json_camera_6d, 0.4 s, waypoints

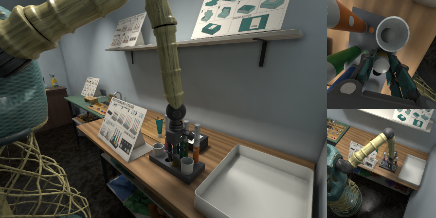R 60 227 734, 3 95 32, -69 25 -67, 35. Base. Camera 1335, -2 -95 -32
{"arm": {"position": [0.060, 0.227, 0.734], "rotation": [0.719, 0.206, -0.664, -0.695, 0.251, -0.674], "gripper": 0.035}, "base": [0.000, 0.000, 0.000]}

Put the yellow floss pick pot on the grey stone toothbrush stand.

{"arm": {"position": [0.060, 0.248, 0.741], "rotation": [0.718, 0.208, -0.664, -0.695, 0.252, -0.673], "gripper": 0.000}, "base": [0.000, 0.000, 0.000]}
